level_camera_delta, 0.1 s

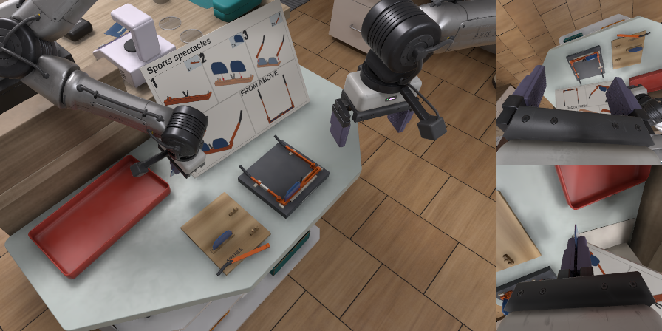R -173 705 527, -24 94 24, -67 -34 66, 1. L 185 467 422, 0 100 0, -96 0 -28, 94. Base. Camera 807, -2 80 60, 100 2 0

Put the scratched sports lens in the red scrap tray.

R444503497505501505499 L500500500
